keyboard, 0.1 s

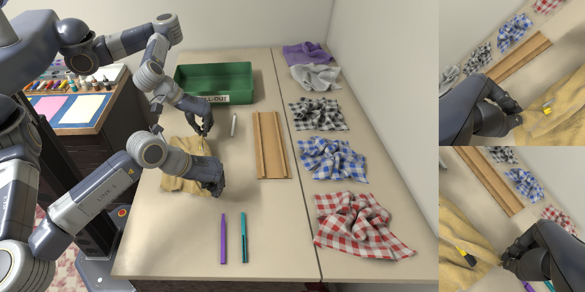R -64 583 449, 5 100 2, 94 -5 33, 0, tips 15 43 124, 22 53 126, 2 47 125, -13 47 122, -28 49 109. L -92 567 655, 7 100 1, -100 7 0, 0, tips 17 -40 125, 23 -53 126, 8 -50 126, -12 -47 122, -27 -49 109. Base. Camera 641, -5 70 72, 100 7 0

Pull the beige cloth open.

R> d3 r4 L> d5 r2 w1 e1 l1
